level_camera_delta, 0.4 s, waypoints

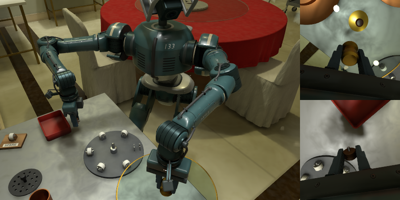R -315 667 743, 0 100 0, -12 0 99, 27. L 50 611 396, -1 100 1, -94 -1 34, 34. Base. Camera 1491, 0 60 80, 100 0 0

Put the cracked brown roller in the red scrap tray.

R380506542500501500487 L500496501500500500484 B500500500
